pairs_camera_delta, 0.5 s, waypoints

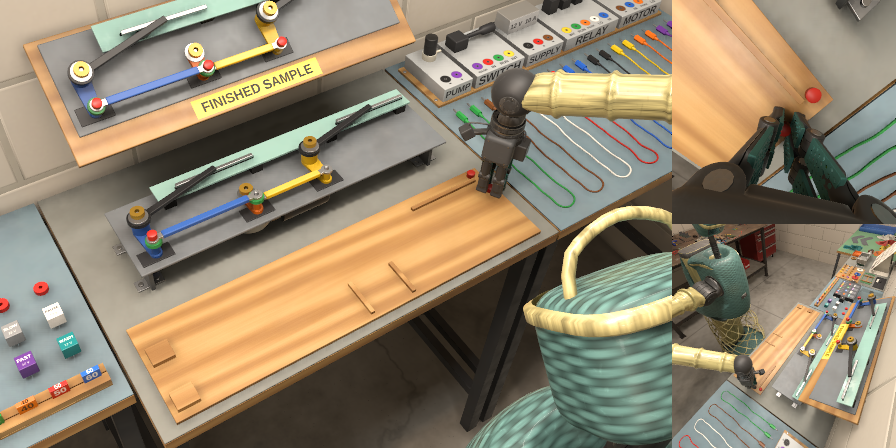R 314 -81 1544, -3 66 75, 46 -65 60, 12. Camera 1120, 3 -66 -75

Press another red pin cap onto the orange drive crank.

position x=-6 y=-27 z=-34 grip=-12
